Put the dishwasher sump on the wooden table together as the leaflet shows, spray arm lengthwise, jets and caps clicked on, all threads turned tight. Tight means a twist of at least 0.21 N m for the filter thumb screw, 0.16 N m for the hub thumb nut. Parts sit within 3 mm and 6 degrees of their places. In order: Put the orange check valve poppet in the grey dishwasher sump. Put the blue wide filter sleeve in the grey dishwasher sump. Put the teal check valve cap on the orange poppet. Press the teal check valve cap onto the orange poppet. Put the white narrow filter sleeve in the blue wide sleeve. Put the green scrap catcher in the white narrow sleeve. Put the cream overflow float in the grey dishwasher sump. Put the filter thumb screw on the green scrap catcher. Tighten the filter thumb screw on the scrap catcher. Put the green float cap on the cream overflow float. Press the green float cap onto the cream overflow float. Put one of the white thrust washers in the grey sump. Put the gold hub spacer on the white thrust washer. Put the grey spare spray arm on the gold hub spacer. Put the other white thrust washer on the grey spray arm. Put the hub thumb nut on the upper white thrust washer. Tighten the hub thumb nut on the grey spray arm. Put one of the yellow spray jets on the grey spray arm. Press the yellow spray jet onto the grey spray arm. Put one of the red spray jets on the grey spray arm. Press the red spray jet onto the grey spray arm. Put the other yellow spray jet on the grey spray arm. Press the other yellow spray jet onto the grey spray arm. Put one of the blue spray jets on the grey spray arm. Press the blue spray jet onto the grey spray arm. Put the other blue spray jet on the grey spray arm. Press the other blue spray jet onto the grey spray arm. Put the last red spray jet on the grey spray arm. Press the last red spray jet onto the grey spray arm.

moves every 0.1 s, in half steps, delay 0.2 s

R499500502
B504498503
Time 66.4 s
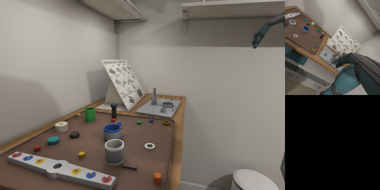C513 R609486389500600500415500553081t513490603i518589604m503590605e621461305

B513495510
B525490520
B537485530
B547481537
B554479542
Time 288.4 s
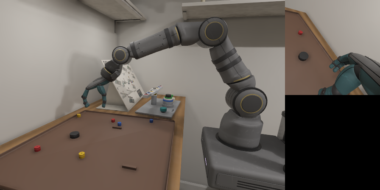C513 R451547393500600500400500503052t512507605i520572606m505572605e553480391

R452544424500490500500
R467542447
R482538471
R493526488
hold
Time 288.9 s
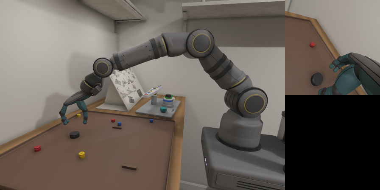C513 R441557377501600500400501497052t512507605i520572606m505572605e543488385

hold
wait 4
R504498502
hold
hold
hold
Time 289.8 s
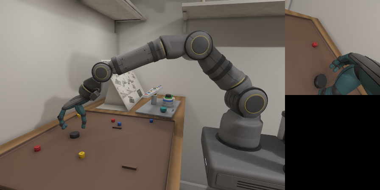C513 R441558377500600500400500497052t512507605i520572606m505572605e543489385

R500510500t500502500i500498500m500497500
R499522498t500504500i500496500m500495500
R499532498t500504500i500496500m500495500
R500530500t500504500i500496500m500495500
R501522502t500504500i500495500m500495500
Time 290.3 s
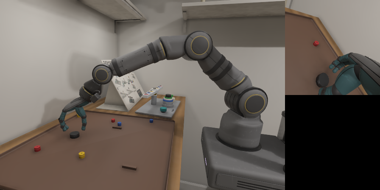C513 R441562376501600500400501497045t513510605i520569606m505567605e542490385

R501516502t500504500i500495500m500495500
Rt500504500i500494500m500495500
Rt500504500i500494500m500495500
Rt500504500i500494500m500495500
Rt500505500i500494500m500495500
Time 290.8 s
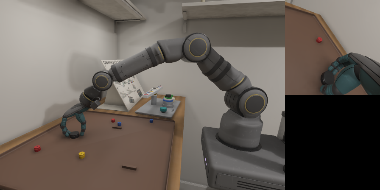C513 R441565376500600500400500497032t513516605i520561606m505560605e541491385

Rt500502500i500494500m500495500
Rt500503499i500498499m500499499
Rt501509498i499496498m500498498
Rt501515497i499495498m500496498
Rt501515496i499493498m500494498
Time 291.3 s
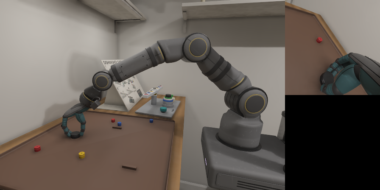C513 R441565376500600500400500497027t513517605i520557605m505557605e541491385

Rt501514497
R501492502
R501484502
R501474502
R504466502498498501500
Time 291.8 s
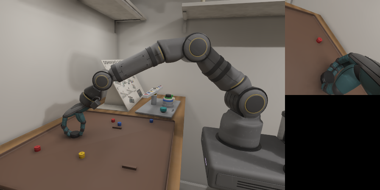C513 R442564376500600500400500497025t513519604i520557605m505556605e541490385

R521456508498494501500
R545452515500490500500
R575450529500484500500
R596452537500480500500
R610454547500476500500
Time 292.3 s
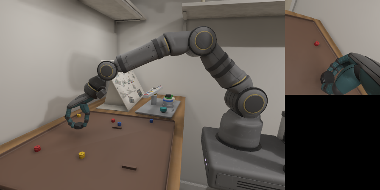C513 R449555379500600500400500491025t513519604i520557605m505556605e549483388

R610456551502474499500
R609458557501472497500
R608460562499472498500
R605460569499472498500
R599462575499472498500
